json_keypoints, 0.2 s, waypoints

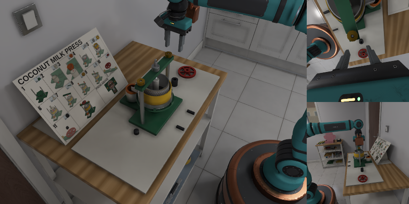R 644 156 263, 0 0 -100, 100 8 0, 50. Camera 183 838 792, 44 -53 -72, -77 -64 0
{"arm": {"points": [644.1, 155.8, 383.3, 609.3, 153.5, 263.3, 679.0, 158.7, 263.4]}}

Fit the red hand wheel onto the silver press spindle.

{"arm": {"points": [655.8, 62.7, 311.8, 629.1, 40.6, 191.8, 683.7, 84.2, 191.9]}}
